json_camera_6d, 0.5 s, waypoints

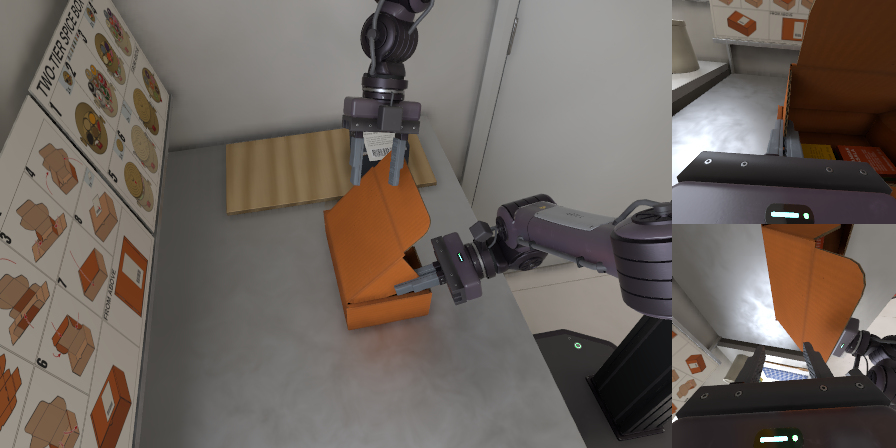R 62 -74 773, -8 95 29, 96 -1 29, 54. L 111 104 824, -94 33 11, -18 -73 66, 2. Base. Camera 1653, -5 -66 -75
{"right": {"position": [0.062, -0.074, 0.773], "rotation": [-0.280, -0.299, 0.912, 0.957, -0.010, 0.290], "gripper": 0.054}, "left": {"position": [0.111, 0.104, 0.824], "rotation": [-0.298, -0.602, -0.741, -0.179, -0.727, 0.663], "gripper": 0.002}, "base": [0.000, 0.000, 0.000]}

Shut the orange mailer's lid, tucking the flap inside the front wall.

{"right": {"position": [0.066, -0.065, 0.771], "rotation": [-0.272, -0.292, 0.917, 0.959, -0.002, 0.284], "gripper": 0.054}, "left": {"position": [0.110, 0.105, 0.825], "rotation": [-0.306, -0.599, -0.740, -0.184, -0.725, 0.663], "gripper": 0.000}, "base": [0.000, 0.000, 0.000]}
